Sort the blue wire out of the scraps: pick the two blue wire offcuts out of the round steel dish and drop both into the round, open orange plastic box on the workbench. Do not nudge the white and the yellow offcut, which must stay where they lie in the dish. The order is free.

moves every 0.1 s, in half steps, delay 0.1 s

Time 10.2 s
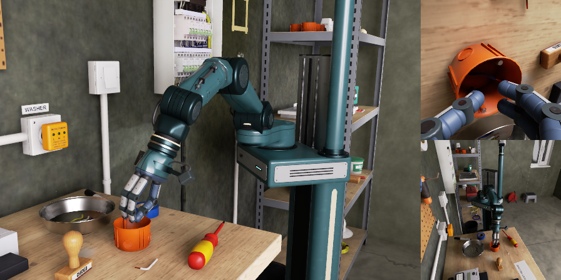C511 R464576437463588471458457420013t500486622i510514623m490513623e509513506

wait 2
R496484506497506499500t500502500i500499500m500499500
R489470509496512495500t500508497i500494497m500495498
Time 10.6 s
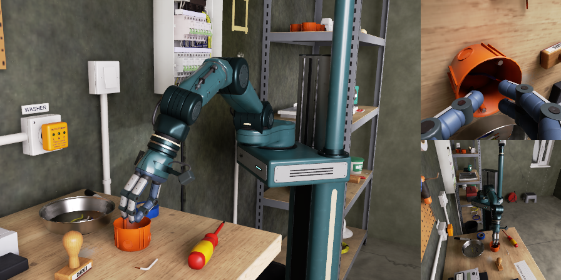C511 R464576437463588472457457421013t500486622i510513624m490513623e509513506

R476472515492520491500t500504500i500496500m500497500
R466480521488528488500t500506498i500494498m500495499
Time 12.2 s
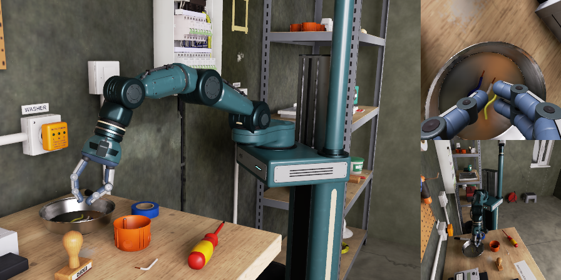C511 R437572450470590470409463480004t500490622i510509623m490509623e492520512

R502506504498490501500
R502514504497478499500
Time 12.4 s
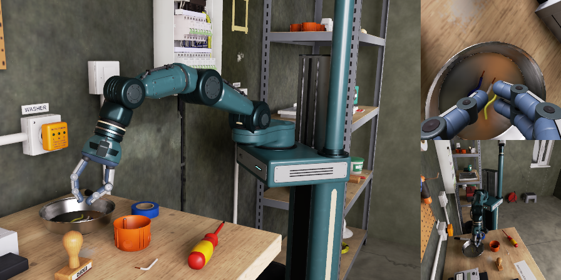C511 R437573450470590469410463478004t500490622i510509623m490509623e492520512

R502522504499472498500
R502526504500472500500
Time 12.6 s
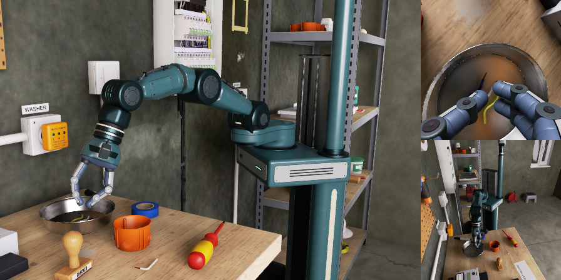C511 R437575450474590466412463469004t500490622i510509623m490509623e490521513

R502526504498476501500
R502526504498480501500
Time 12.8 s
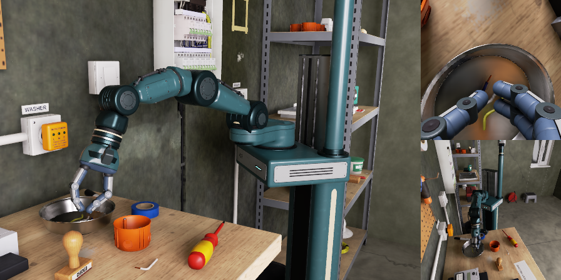C511 R437578450477590463416463461004t500490622i510509623m490509623e489521514

R503522503500488500500
R502514504
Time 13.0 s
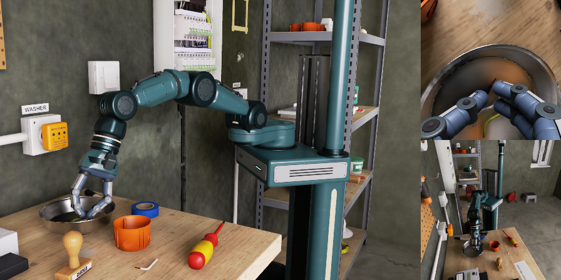C511 R437581450479590462418463457004t500490622i510509623m490509623e488522515

R503508503
R502506504
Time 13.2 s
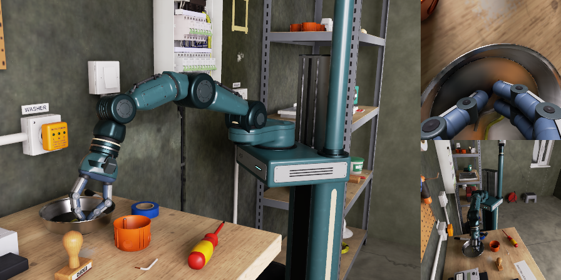C511 R437582450479590462418463457004t500490622i510509623m490509623e488523515

R502502504
hold
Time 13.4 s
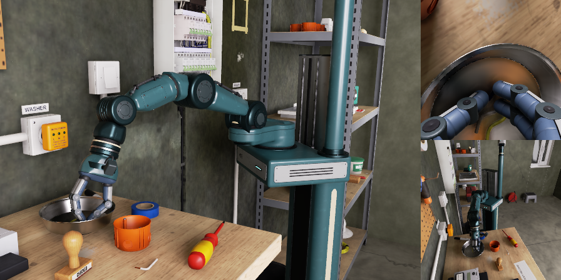C511 R437582450479590462418463457003t500491622i510509623m490509623e488523514

hold
R502502504t500505500i500495500m500495500
hold
R502504504i500495500m500495500
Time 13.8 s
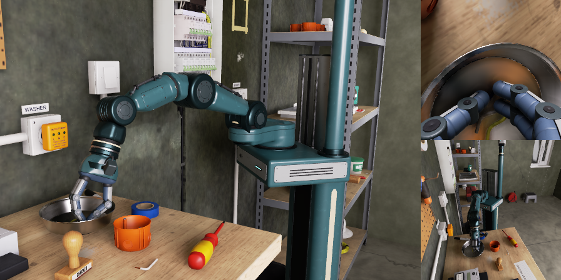C511 R437583450479590462418463457000t500494622i510507623m490507623e488523514

Rt500502499i500497499m500497499
R503502503t500509495i500492496m500491496
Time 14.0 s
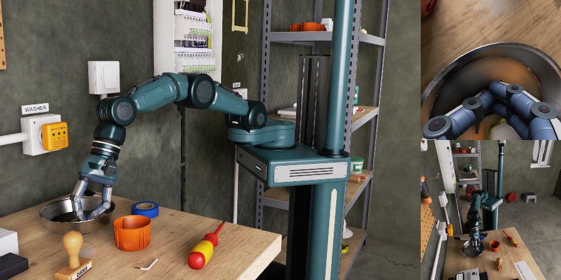C511 R437583450479590462418463457000t500496622i510505623m490505624e488523514

Rt500517490i500485492m500485492
R503496503t500521486i500482490m500482490
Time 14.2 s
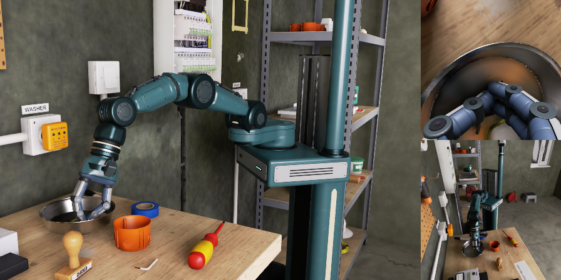C511 R437583450479590462418463457000t500498620i510503622m490503623e488523514

R503490503
R503478503t500516489i500487493m500484491
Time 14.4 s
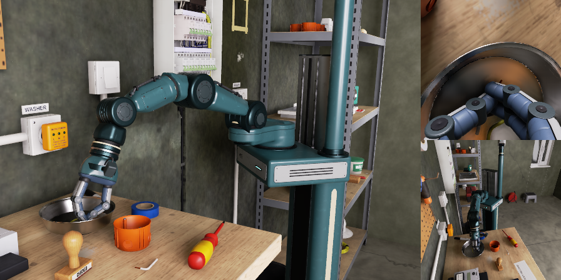C511 R437583450479590462418463457000t500500620i510500621m490504623e488523514

R502470504t500509495i500494497m500488494
R502466504t500504498i500497499m500494497
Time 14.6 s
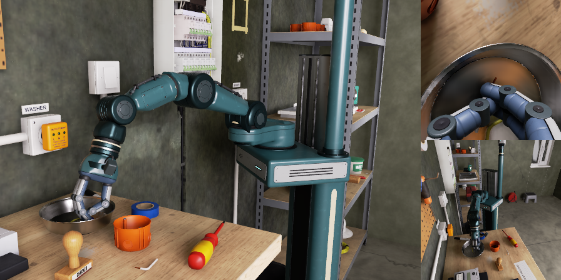C511 R437581450479590462418463457000t500503618i510498620m490500621e488522515

R502466504t500507496i500495497m500492496
R502472504t500509495i500494497m500491495
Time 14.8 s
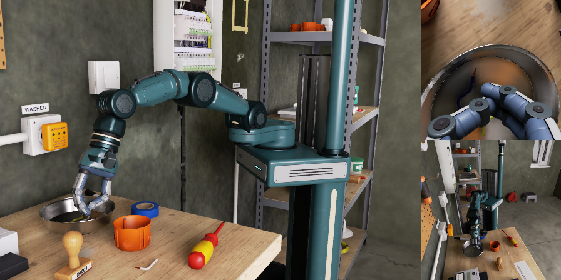C511 R437577450479590462418463457000t500502619i510499621m490501622e488522515

R502480504
Rt500510494i500493496m500490495
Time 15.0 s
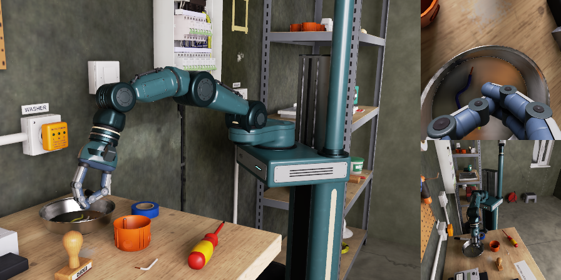C511 R437575450479590462418463457000t500502619i510499621m490501622e488522515

hold
R504498505t500505498i500497499m500494498
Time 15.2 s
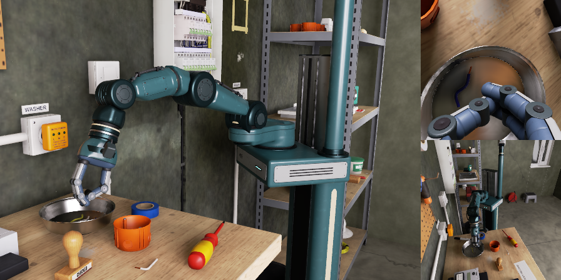C511 R437574450479590462418463457000t500502619i510499621m490501622e488522515

Rt500499501i500501501m500498500
Rt500496502i500504502m500501501
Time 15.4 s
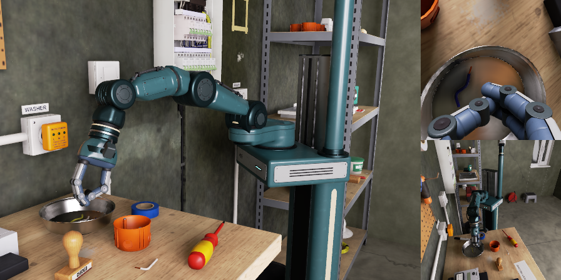C511 R437574450479590462418463457000t500502619i510499621m490501622e488521515

Rt500496501
Rt500496501i500503501
Ri500502501
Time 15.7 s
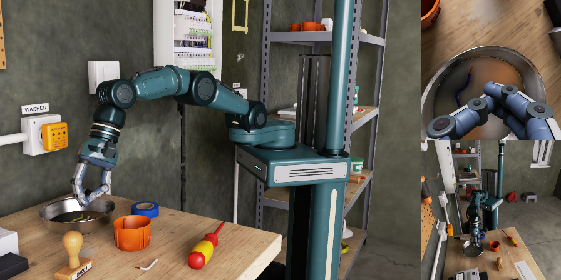C511 R437574450479590462418463457000t500500620i510501622m490502623e488521515

Rt500497501m500499499
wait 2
R504500505502486504500t500498501
R504502505506472508500t500496501i500504501m500501500
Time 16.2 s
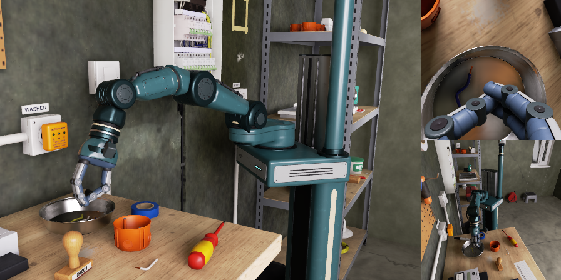C511 R437574450479590462418463456000t500500620i510501622m490502623e488521515

R505504507507466512500t500492501i500507501m500504500
R507504506507466512500t500489502i500510502m500507501
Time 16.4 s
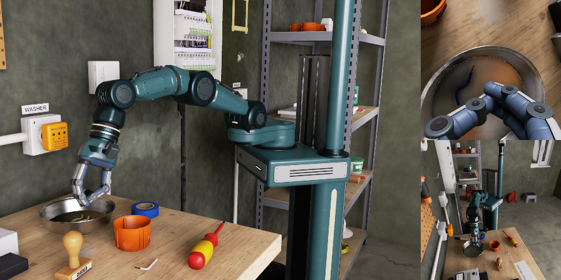C511 R437574450480590462426461446000t500499619i510501622m490503623e488522515

R507502506507468512500t500488502i500511502m500508501
R507504506507468512500i500508502m500506501
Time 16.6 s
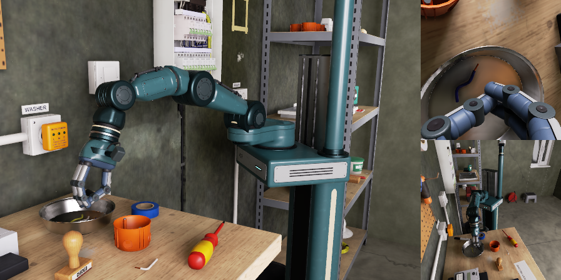C511 R438575451481591462435460436000t500493620i510506623m490506623e487522516

R507504506507466512500t500497501m500503500
R506504508509466511500i500501500
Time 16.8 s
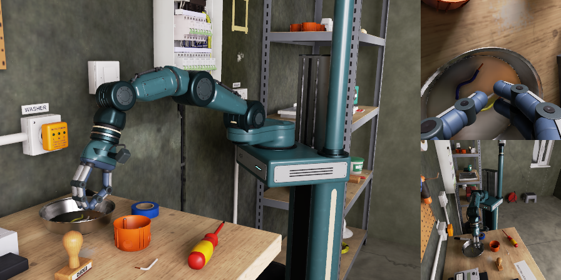C511 R438576451481591463445459427008t500488621i510511624m490510624e487522516

R507504506508468509500t500501501i500499500m500499500
R507502506507468510500m500499500
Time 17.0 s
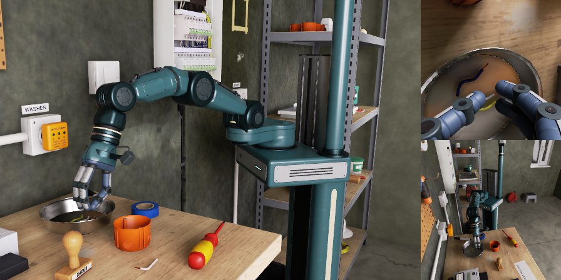C511 R439576451483592464456460420008t500488622i510511624m490510624e487522516

R505502507507468512500
R505502507507466512500t500501500
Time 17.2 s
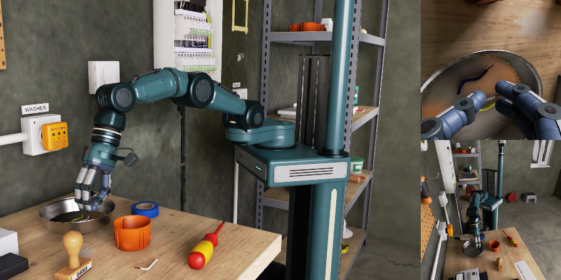C511 R439577452483592464468460414007t500489622i510510624m490510624e487522516

R507504506507466512500
R507504506507468510500t500501500i500499499
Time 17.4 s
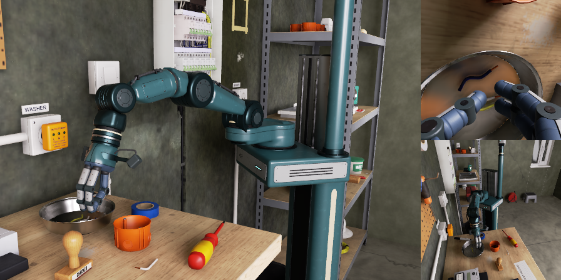C511 R439577452484592465480462410006t500489622i510510624m490509624e487523516

R507504506507470510500t500501500
R505502507506474508500
